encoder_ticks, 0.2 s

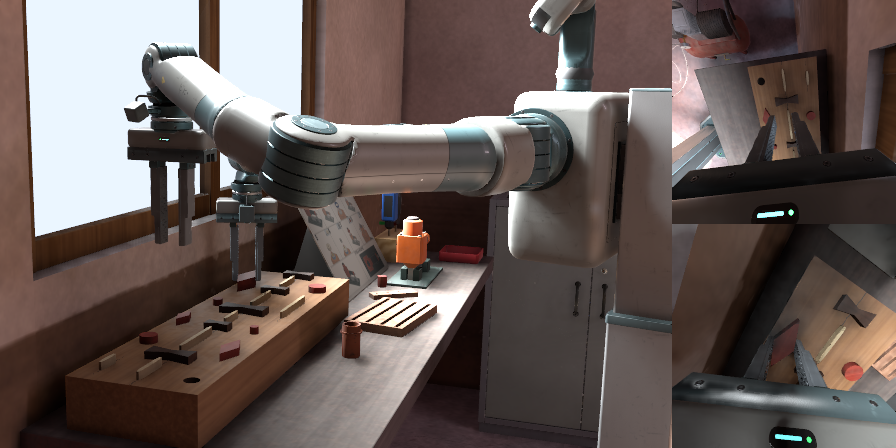R joints 85 -7 -89 49 -95 88 -70, 709 108 111, 0 0 -100, -81 -59 0, 37. L joints 88 77 -68 100 93 -110 -53, 504 561 286, 0 0 -100, 97 25 0, 30. Torso joints 690. Base. Camera -373 1515 528, 51 -84 -17, -85 -52 2
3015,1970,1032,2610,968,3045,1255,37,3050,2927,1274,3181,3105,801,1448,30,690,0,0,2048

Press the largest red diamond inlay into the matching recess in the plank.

3002,1968,1026,2602,961,3034,1248,27,3050,2926,1274,3181,3105,801,1448,30,690,0,0,2048
